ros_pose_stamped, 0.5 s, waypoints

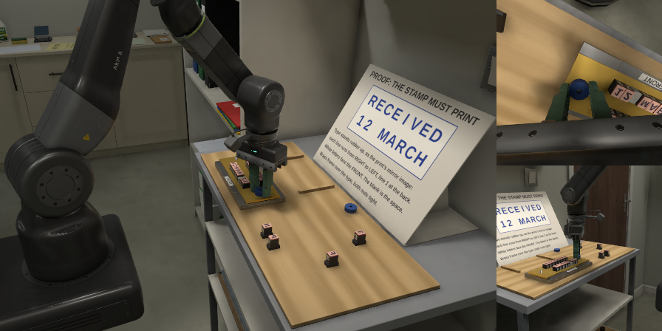R 485 46 46, 0 1 -100, -42 91 0, 25. Base. Camera 108 -727 554, 36 81 -46, 91 -41 0
pose: {position: {x: 0.4852, y: 0.0456, z: 0.0460}, orientation: {x: -0.216, y: 0.976, z: 0.003, w: 0.001}}
gripper: {position: 0.0253}
base: {forward: 0.0000, left: 0.0000, turn_left: 0.000}

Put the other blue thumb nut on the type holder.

pose: {position: {x: 0.4845, y: 0.0450, z: 0.0516}, orientation: {x: -0.218, y: 0.976, z: 0.002, w: 0.001}}
gripper: {position: 0.0373}
